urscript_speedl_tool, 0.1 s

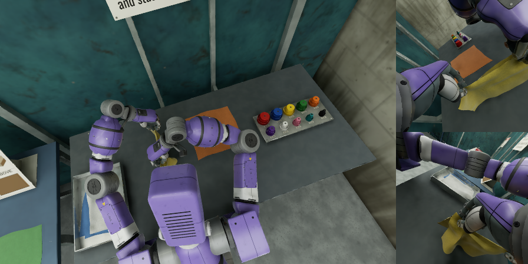R -218 843 309, 2 100 0, -95 1 -30, 0, tips 18 47 121, 23 60 125, 5 52 125, -10 43 55. L -270 836 471, 1 100 0, -95 1 -30, 0, tips 19 -45 121, 23 -59 124, 3 -46 123, -10 -43 56. Base. Camera 989, -7 88 47, 100 8 0

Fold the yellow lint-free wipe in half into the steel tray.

speedl(in_tool([0.031, -0.007, -0.051, 0.00, 0.00, 0.00]), a=5) # right
rq_move(255) # right
set_thumb([0.000, 0.000, 0.000]) # right
set_index([0.000, 0.000, 0.000]) # right
set_middle([0.000, 0.000, 0.000]) # right
set_ring([0.000, 0.000, 0.000]) # right
speedl(in_tool([0.027, -0.012, -0.049, 0.00, 0.00, 0.00]), a=5) # left
rq_move(255) # left
set_thumb([0.000, 0.000, 0.000]) # left
set_index([0.000, 0.000, 0.000]) # left
set_middle([0.000, 0.000, 0.000]) # left
set_ring([0.000, 0.000, 0.000]) # left
set_base([0.000, 0.000, 0.00])
